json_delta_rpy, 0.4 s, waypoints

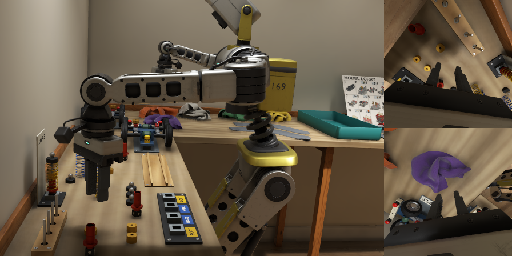R 290 -480 151, 0 0 -100, -81 59 0, 29. L 415 533 77, 0 0 -100, 65 -76 0, 34. Base. Camera 291 1311 384, -8 -98 -21, -100 6 7

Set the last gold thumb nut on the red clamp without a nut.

{"right": {"position": {"x": 0.4, "y": -0.1, "z": -0.4}}, "left": {"position": {"x": 2.7, "y": 44.8, "z": -28.3}, "rotation": {"roll": 0.4, "pitch": 0.0, "yaw": 4.4}}}
